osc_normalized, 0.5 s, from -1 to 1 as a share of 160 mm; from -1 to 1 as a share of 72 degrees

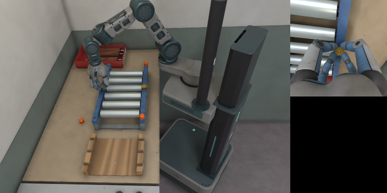R 445 342 101, 0 -1 -100, 100 -8 0, 21, tips 0 -17 156, 20 0 157, 0 23 156, -20 0 156. Base. Camera -333 915 933, 45 -54 -71, -80 -60 -5

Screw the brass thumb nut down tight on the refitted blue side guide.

[0.000, 0.000, 0.000, 0.002, 0.001, -0.789, 0.92, 0.000, 0.000, 0.000, -0.002, -0.006, -0.001, 0.000, 0.000, 0.000, 0.005, -0.006, -0.003, 0.000, 0.000, 0.000]
